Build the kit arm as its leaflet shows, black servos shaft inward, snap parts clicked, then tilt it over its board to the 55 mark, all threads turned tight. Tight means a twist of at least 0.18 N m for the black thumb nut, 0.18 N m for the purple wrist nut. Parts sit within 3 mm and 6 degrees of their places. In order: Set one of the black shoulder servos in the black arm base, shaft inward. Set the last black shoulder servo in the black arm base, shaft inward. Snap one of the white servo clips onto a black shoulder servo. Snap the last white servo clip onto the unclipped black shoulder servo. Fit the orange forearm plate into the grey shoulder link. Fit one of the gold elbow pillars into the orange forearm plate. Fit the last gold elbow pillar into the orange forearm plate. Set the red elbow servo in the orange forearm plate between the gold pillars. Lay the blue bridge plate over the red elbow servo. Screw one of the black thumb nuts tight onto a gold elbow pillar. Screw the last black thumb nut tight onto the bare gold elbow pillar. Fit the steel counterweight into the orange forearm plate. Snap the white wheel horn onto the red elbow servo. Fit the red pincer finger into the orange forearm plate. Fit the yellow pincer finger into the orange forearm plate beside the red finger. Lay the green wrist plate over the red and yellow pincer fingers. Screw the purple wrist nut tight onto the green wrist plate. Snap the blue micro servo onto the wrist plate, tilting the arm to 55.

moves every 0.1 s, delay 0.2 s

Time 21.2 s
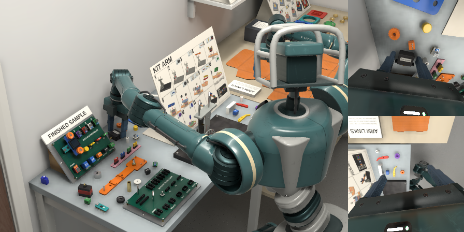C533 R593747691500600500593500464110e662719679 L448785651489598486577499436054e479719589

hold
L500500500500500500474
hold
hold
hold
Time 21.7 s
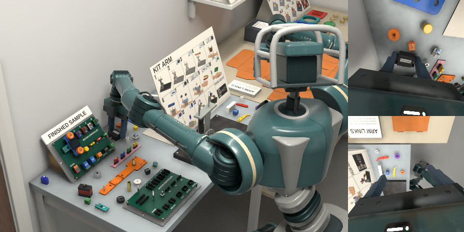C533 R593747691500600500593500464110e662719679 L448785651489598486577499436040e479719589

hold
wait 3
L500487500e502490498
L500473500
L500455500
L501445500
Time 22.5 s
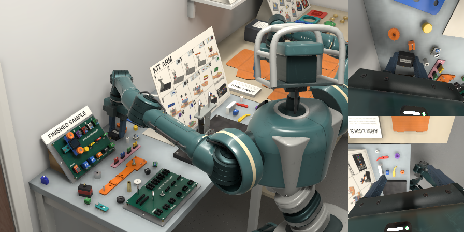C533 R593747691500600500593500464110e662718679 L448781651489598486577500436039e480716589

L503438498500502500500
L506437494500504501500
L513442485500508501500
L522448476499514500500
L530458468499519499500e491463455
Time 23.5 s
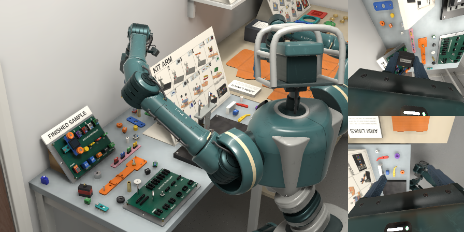C533 R593747691500600500593500464110e662719679 L469731632483598492543501410039e478685560

L559482483499525499500e510484488
L560483486499525499500
L561484487499525499500
L561484487499524499500
L562484486500525500500e517485504
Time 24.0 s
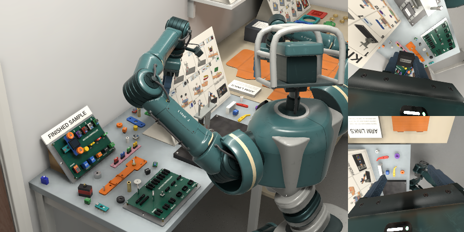C533 R593747691500600500593500464110e662719679 L499720623482598500498500400039e482677554

L561486486500525500500e518485505
L559499487499524499500e516489509
L554516489499521498500
L537538493499514499500
L517555497500507499500e495509514
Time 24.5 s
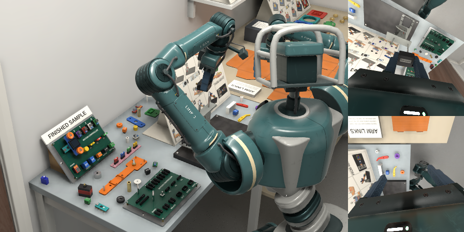C533 R593747691500600500593500464110e662719679 L531715616483598508454499411039e491670558

L505563499e492513514
L502564499e492514517
L501562500e495515521
L500559500e497515522
L500546499e499513518
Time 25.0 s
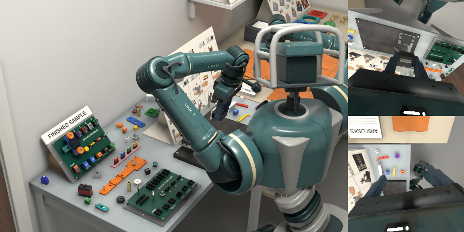C533 R593747691500600500593500464110e662719679 L539746614485598509446499416039e488677567

L500531499e500509513
L500518500e500505508
L500510500e500503505
L500504500e500501502
L500502500
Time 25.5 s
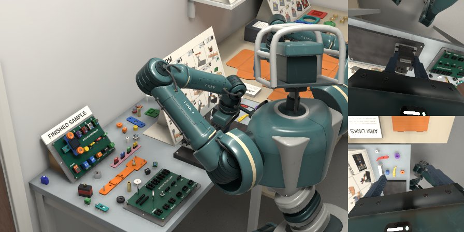C533 R593747691500600500593500464110e662719679 L539765614485598509446500416039e488681574

hold
hold
hold
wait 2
L497504502500501500500
L494509504
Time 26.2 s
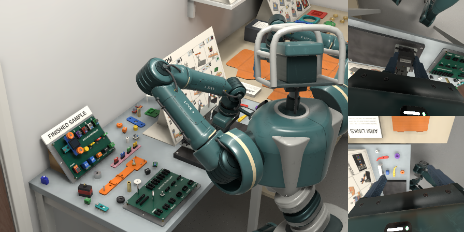C533 R593747691500600500593500464110e662719679 L539766614485598509446500416039e488681575

L495511504
L498509502
L500507501
L500506500
L500506500
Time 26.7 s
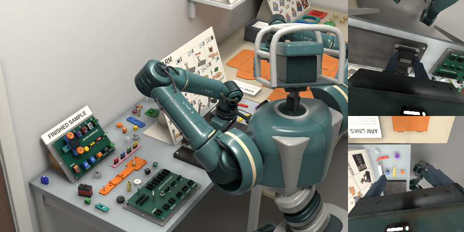C533 R593747691500600500593500464110e662719679 L537770616485598509445500416039e487684576

L500505500
L500503500
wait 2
L500501500500500500510
L500501500500500500508
hold
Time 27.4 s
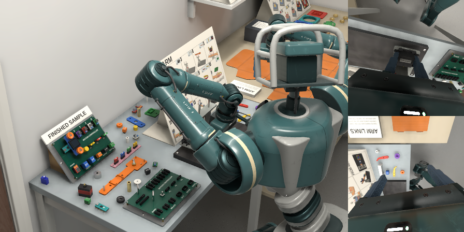C533 R593747691500600500593500464110e662719679 L537772616485598509445500416039e487685577

hold
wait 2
R494503500499507501461 L500489499
R487506501497515502500 L498477497500498500524
R480509501495524503500 L491469485500491500500e495485471
R474512501494531504500 L484468471499484499500e490484458
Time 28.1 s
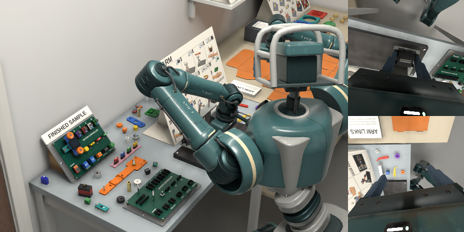C533 R591748691499600499591500458100e660719680 L537769615485598509445500416047e486683575

R470513501495534505500 L478474458499477498500e484489447
R469513503495535506500 L474482451499471498500
R470514503496536507500 L468486450499468498500
R471515503497535507500 L463489456499467497500
R473517503498535508500 L454494470499467497500e481526437
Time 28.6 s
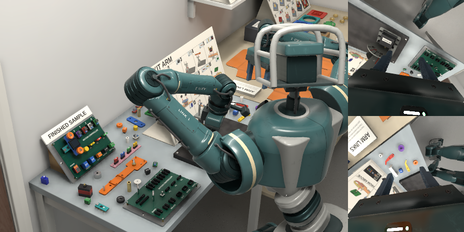C533 R577755692488599492551500414071e654720683 L526756596486599503482500402071e478680545

R474519504499536508500 L445499485499468497500e485531447
R478522505500535508500 L441502493500468498500e488534458
R480524504500535508500 L439503495500468498500e491532465
R483525504501535508500 L438503496501469499500
R484524505502533508500 L438503497501469499500
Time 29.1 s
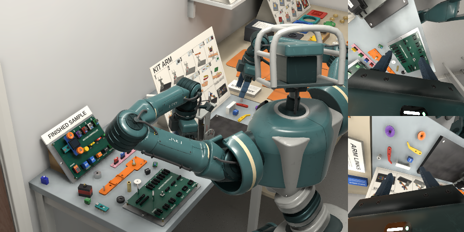C533 R563765694472596504487500401071e652723684 L500754584493600496540500408071e470697517

R488519504502526506500e493501502 L438503497501468499500
R492513502502517503500e492500503 L438503497502468499500
R497507501502509502500 L438503496502469500500e497516492
R499505500 L439504497502470500500
L444505497502471500500
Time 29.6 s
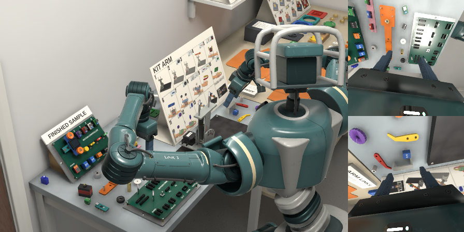C533 R556775696469593522443500418071e648725685 L467755582499600497584499446071e469708509

L450502497502474500500
L462502498501481501500
L475502499501488501500
L487501500500494501500e498503503
hold
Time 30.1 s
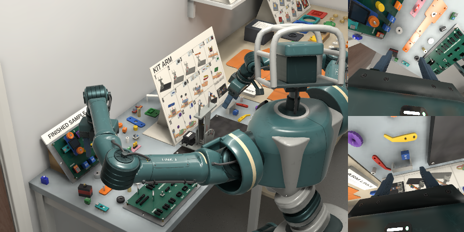C533 R556776696468592522443500418071e648726685 L442757580501600500599499487071e467710510

L499501500
hold
hold
hold
R504507502499501499500
R507514504499502499500e504501499
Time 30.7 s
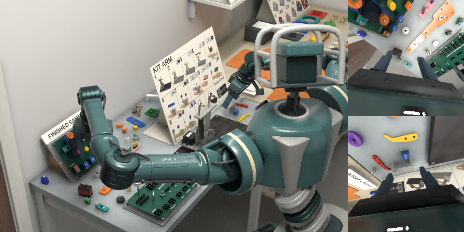C533 R556776696468592522443500418071e648726685 L440757580500600500600500490071e467711511

R506516503 Le500500500
R503512501e503502499 L500500500
R500507500
hold
R500501500
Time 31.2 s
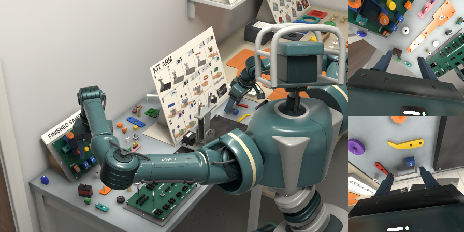C533 R558782697469593522441500419071e650727685 L440757580500600499600500490071e467711511

hold
hold
hold
R500500500500500500474
hold
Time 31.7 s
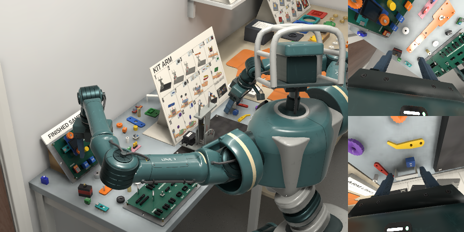C533 R558782697470593522441500419071e650727685 L440757580500600500600500490071e467711511

hold
hold
hold
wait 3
R500488500
R499475499500498500500
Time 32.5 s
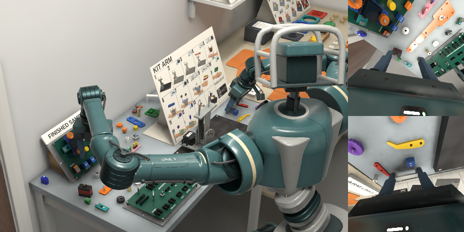C533 R558782697470593522441500419056e650727685 L440757580500600500600500490071e467711511

R496462495500490500500
R492455490500481500500
R489456485500473500500
R487459482500467500500
R487461481500465500500
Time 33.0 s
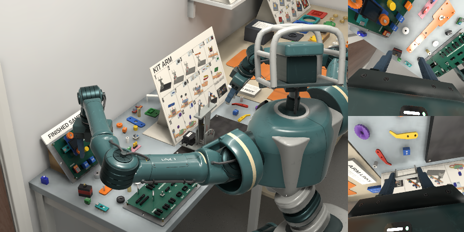C533 R556765694465592515459500409056e649721685 L440757580500600499600500490071e467711511

R487461480500464500500e483484502
R487461480500464500500e478485503
R488460481500465500500e474486503
R489461481500465500500
R488463481500465500500
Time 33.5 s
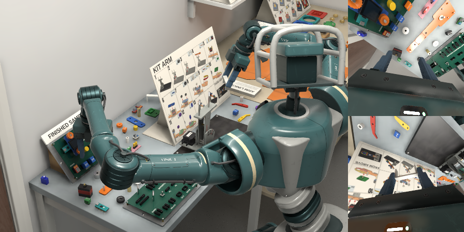C533 R549743683463592490524499403056e639714686 L440757580500600500600500490071e467711511

R487473479500464499500
R485486476501464500500
R483504472500465500500
R482518470500465500500
R481524469500465500500
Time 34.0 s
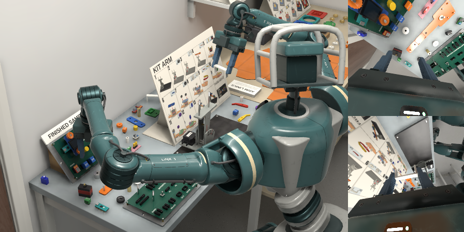C533 R542729671477592470579500439056e620710686 L440757580500600499600500490071e467711511

R481524470500465500500e463508495
R481524470500465500500e460507492
R481525470500465500500e459507489
R481525470500465500500e459500485
R481524472500465500500e460498482
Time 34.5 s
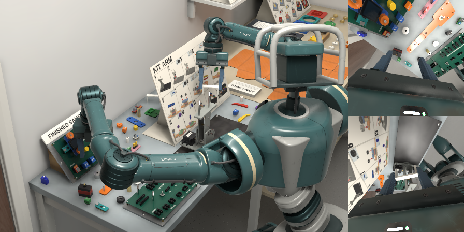C533 R531742655501592462600499501056e599715682 L440757580500600499600500490071e467711511

R481523473500465500500e461496479
R481524473500465500500e461494475
R481523474500467501500e463494473
R482521477500470501500e467497473
R486516483500476500500e475496476
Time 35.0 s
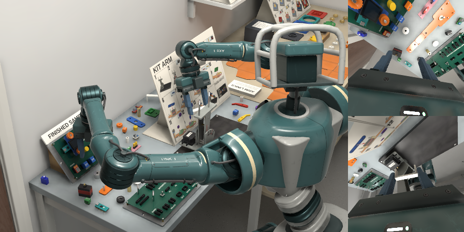C533 R521755639525592470578499562056e578713670 L440757580500600499600500490071e467711511

R492510489500485500500e483498484
R496507495500493501500
R499506499
R500504500
R500502500500500500500
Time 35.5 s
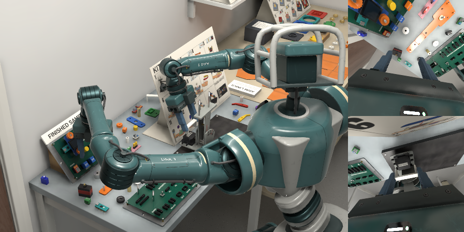C533 R516762632532592479555500584056e570713663 L440757580500600500600500490071e467711511

hold
hold
hold
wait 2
R499507498
R499513497499500500500
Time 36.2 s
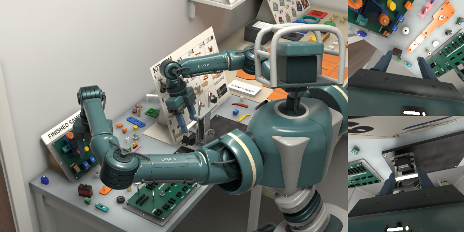C533 R516763632532592479555500584056e570713663 L440757580500600500600500490071e467711511

R499514497
R499511499
R500508500
R500505500
R499503501
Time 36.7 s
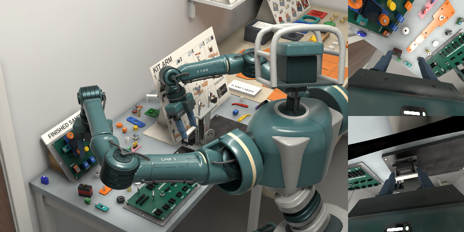C533 R515769631532592478555501584056e570717663 L440757580500600500600500490071e467711511

R498501502
R497501502
R497501502
R497501502
hold
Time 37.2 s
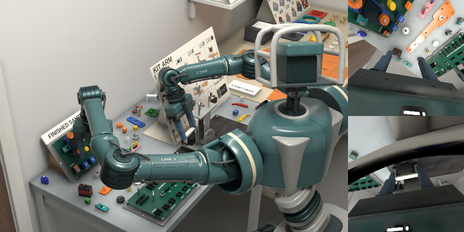C533 R515769631532592478555501584056e569717663 L440757580500600500600500490071e467711511

R498502501
R500502500
hold
hold
R500500500
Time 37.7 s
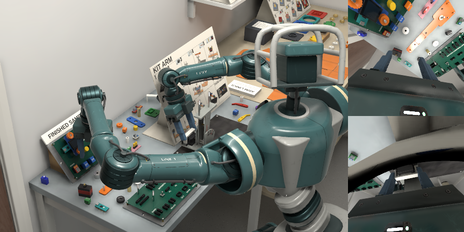C533 R515770631532592478555501584056e569718663 L440757580500600499600500490071e467711511

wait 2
R500502500
R500505500
R500506500
R500506500
R500508500
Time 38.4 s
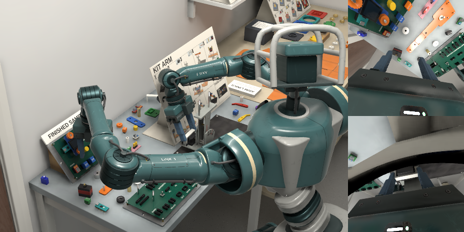C533 R515771631532592478555501584056e569718663 L440757580500600500600500490071e467711511

R500510500
R500511500
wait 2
R500507500
R500504500
R500500500
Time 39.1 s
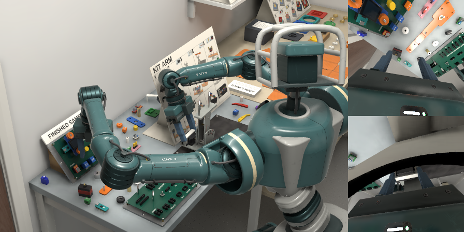C533 R515771631532592478555501584056e569718663 L441757580500600500600500490071e467711511

R500498500
R500497500
hold
hold
R500497500500500500510
R500497500500500500508
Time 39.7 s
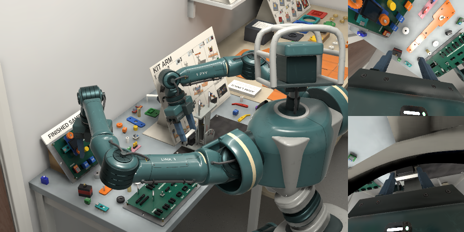C533 R515771631532592478555501584056e569718663 L440757580500600499600500490071e467711511

hold
hold
hold
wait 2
R500488501 L500494500
R503475506 L500487500
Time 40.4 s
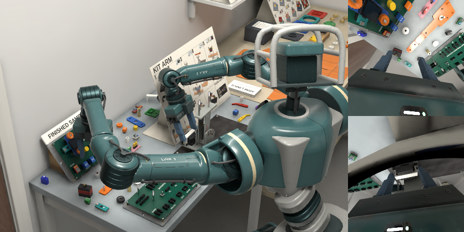C533 R515770631532592478555501584064e569718663 L440757580500600499600500490071e467711511

R511469520502500503500 L500483500
R520470536504500506500e531477522 L501483500
R528475548505500507500 L501484500
R533483552505500507500 L500487500
R537489550505500508500 L500493500
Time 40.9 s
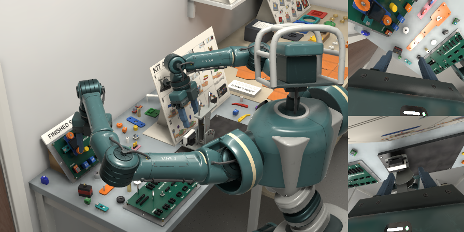C533 R521757643526595482555501584064e582709671 L440750580500600500600500490071e467709512

R542491546506500508500 L500497500
R549493537506500508500e564495520
R554494531506500508500
R556496526506500507500
R553497521505500507500
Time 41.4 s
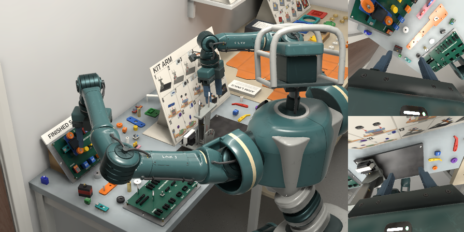C533 R544752667511599492555501584064e615706684 L440747580500600500600500490071e467708512

R542499515503500505500
R528499510502500503500
R513499505
R504500501
R500500500
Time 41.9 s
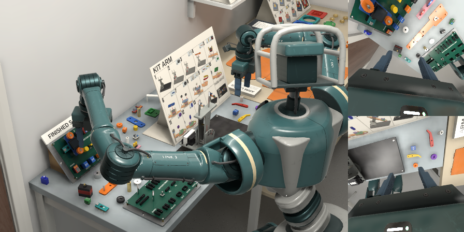C533 R566750676500600500555500583064e639710685 L440747580500600500600500490071e467708512

hold
B500500499
B500502490
B501506473
B503509455
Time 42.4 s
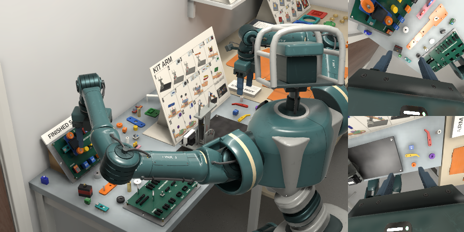C533 R566750676500600499555500583064e639710685 L440747580500600500600500490071e467708512

B504511444
L500500501 B504512440
B504512443
B503510454
B502506471
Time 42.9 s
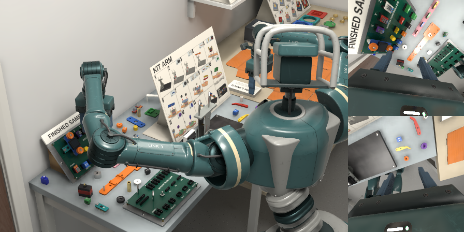C533 R582750677500600499570500572064e656710670 L440747605500600499596500472071e453708537

hold
B500500499
B500500499
B500501496
B500501494
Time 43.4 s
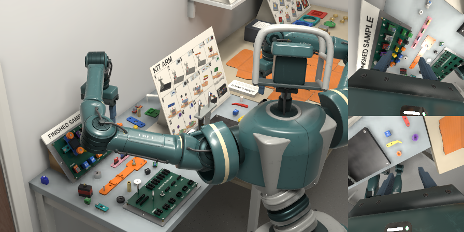C533 R588750676500600499575500567064e660710666 L441747615500600499594500465071e450708543

B500501493
B501502491
B501502490
B501502489
B501502488
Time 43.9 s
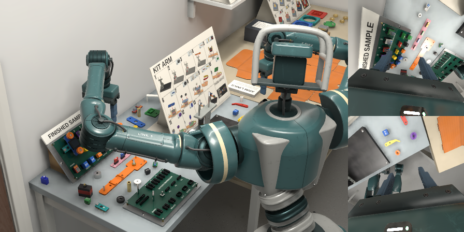C533 R590750676500600499576500565064e662710664 L442747619500600500593500463071e449708547

B501503487
B500503486
B500503485
B501503484
B501504483
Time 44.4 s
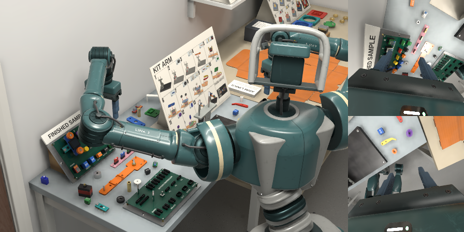C533 R594750675500600499579500561064e666710659 L444747625500600500591500458071e447708553

B501504483
B501504483
B501503482
B501503482
B501504482
